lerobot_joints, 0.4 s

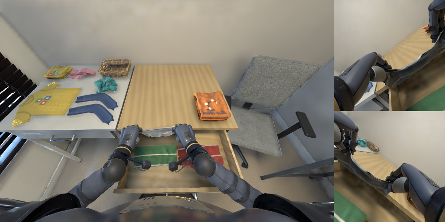R joints -4 31 -48 135 -30 -53 52, 399 -42 881, 50 23 -83, 80 25 55, 0, tips 17 40 126, 23 53 126, 4 50 126, -12 47 122, -27 49 109. L joints -15 38 -39 139 -38 -56 60, 397 137 881, 55 -7 -83, -83 8 -55, 0, tips 15 -41 126, 20 -54 126, 4 -52 127, -12 -47 122, -28 -49 109. Torso joints 703. Base. Head 0 52. Camera 125 0 1407, 61 0 -79, 0 -100 0
{"right_j1.pos": -4.4, "right_j2.pos": 30.7, "right_j3.pos": -48.4, "right_j4.pos": 134.8, "right_j5.pos": -30.1, "right_j6.pos": -52.5, "right_j7.pos": 51.6, "right_grip.pos": 0, "right_thumb_x.pos": 16.5, "right_thumb_y.pos": 39.6, "right_thumb_z.pos": 125.7, "right_index_x.pos": 22.6, "right_index_y.pos": 53.0, "right_index_z.pos": 126.3, "right_middle_x.pos": 3.9, "right_middle_y.pos": 49.6, "right_middle_z.pos": 126.5, "right_ring_x.pos": -12.3, "right_ring_y.pos": 47.1, "right_ring_z.pos": 121.7, "right_little_x.pos": -27.4, "right_little_y.pos": 49.1, "right_little_z.pos": 109.4, "left_j1.pos": -14.6, "left_j2.pos": 37.7, "left_j3.pos": -38.6, "left_j4.pos": 139.3, "left_j5.pos": -38.0, "left_j6.pos": -56.3, "left_j7.pos": 60.1, "left_grip.pos": 0, "left_thumb_x.pos": 14.9, "left_thumb_y.pos": -40.6, "left_thumb_z.pos": 125.6, "left_index_x.pos": 19.8, "left_index_y.pos": -54.0, "left_index_z.pos": 126.2, "left_middle_x.pos": 4.1, "left_middle_y.pos": -51.6, "left_middle_z.pos": 126.9, "left_ring_x.pos": -12.4, "left_ring_y.pos": -47.1, "left_ring_z.pos": 121.6, "left_little_x.pos": -27.9, "left_little_y.pos": -49.2, "left_little_z.pos": 109.1, "t1.pos": 702.6, "forward.pos": 0.0, "left.pos": 0.0, "turn_left.pos": 0.0, "pan.pos": 0.1, "tilt.pos": 52.1}

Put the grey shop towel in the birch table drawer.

{"right_j1.pos": -3.2, "right_j2.pos": 30.8, "right_j3.pos": -50.5, "right_j4.pos": 133.9, "right_j5.pos": -27.5, "right_j6.pos": -54.1, "right_j7.pos": 51.2, "right_grip.pos": 0, "right_thumb_x.pos": 17.6, "right_thumb_y.pos": 65.4, "right_thumb_z.pos": 115.3, "right_index_x.pos": 19.9, "right_index_y.pos": 38.2, "right_index_z.pos": 120.3, "right_middle_x.pos": 4.7, "right_middle_y.pos": 41.0, "right_middle_z.pos": 121.7, "right_ring_x.pos": -12.3, "right_ring_y.pos": 47.0, "right_ring_z.pos": 121.7, "right_little_x.pos": -28.0, "right_little_y.pos": 48.5, "right_little_z.pos": 109.3, "left_j1.pos": -15.9, "left_j2.pos": 37.3, "left_j3.pos": -38.6, "left_j4.pos": 139.3, "left_j5.pos": -37.2, "left_j6.pos": -59.5, "left_j7.pos": 59.4, "left_grip.pos": 0, "left_thumb_x.pos": 17.2, "left_thumb_y.pos": -65.3, "left_thumb_z.pos": 115.5, "left_index_x.pos": 19.5, "left_index_y.pos": -39.6, "left_index_z.pos": 120.3, "left_middle_x.pos": 4.8, "left_middle_y.pos": -42.1, "left_middle_z.pos": 121.9, "left_ring_x.pos": -12.4, "left_ring_y.pos": -47.7, "left_ring_z.pos": 121.9, "left_little_x.pos": -27.5, "left_little_y.pos": -49.7, "left_little_z.pos": 109.0, "t1.pos": 703.0, "forward.pos": -0.1, "left.pos": 0.0, "turn_left.pos": 0.0, "pan.pos": 0.0, "tilt.pos": 52.0}
